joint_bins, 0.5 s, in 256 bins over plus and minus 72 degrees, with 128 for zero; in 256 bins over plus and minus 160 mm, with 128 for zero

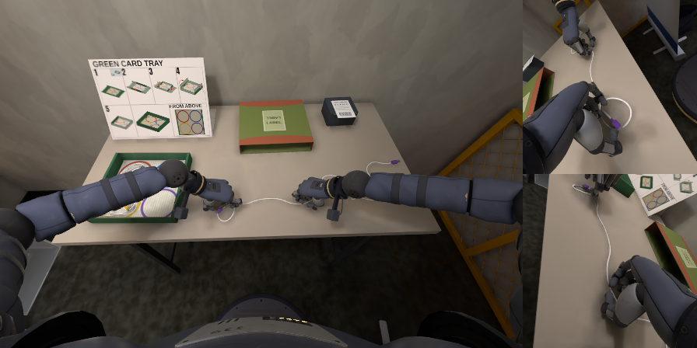R joints 64 50 -104 99 64 -23 1, 469 -150 797, 0 1 -100, 53 85 0, 2, tips 18 34 106, 18 58 107, 6 43 74, -10 40 66, -21 39 59. L joints 48 47 -77 100 79 -47 -38, 441 126 820, 0 5 -100, -15 99 4, 29, tips 16 -16 107, 16 -78 107, 6 -44 74, -9 -41 66, -21 -39 60. Torso joints 759. Base. Head 0 54. Camera 122 0 1460, 58 0 -81, 0 -100 0

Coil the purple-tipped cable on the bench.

128 128 128 128 128 128 128 9 128 128 128 128 129 128 128 128 128 128 128 128 128 128 128 140 106 124 97 157 77 35 78 128 128 128 128 128 128 128 128 128 128 128 128 128 128 128 128 128 128 128 128 128
